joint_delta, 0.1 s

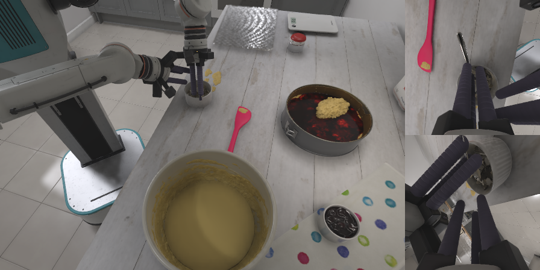R joints 83 -12 80 93 70 32 -122, 300 445 85, -20 79 -58, 58 -38 -72, 30. L joints 166 22 -49 138 77 -28 -136, 377 457 66, 41 -19 -89, -41 -91 0, 12. Torso joints 736. Camera 881 226 551, -56 26 -79, 46 89 -3

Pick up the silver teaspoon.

R490490491486496493499500 L500500499500499500500497
